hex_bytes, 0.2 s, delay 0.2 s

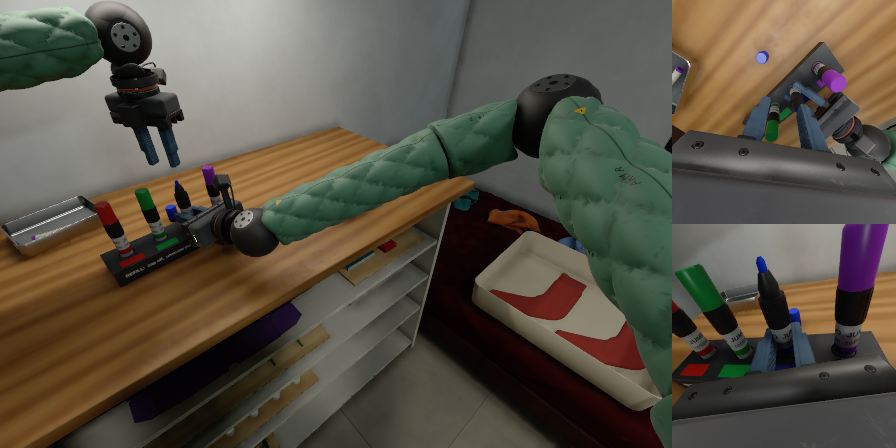R -315 380 546, -84 17 52, 52 -1 85, 20. L -337 263 567, 0 100 1, 98 0 -19, 36. Base. Camera 437, 0 59 80, 100 0 0

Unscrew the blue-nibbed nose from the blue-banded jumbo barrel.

800800800800800800FEC7F2851963809801914AB7800800800
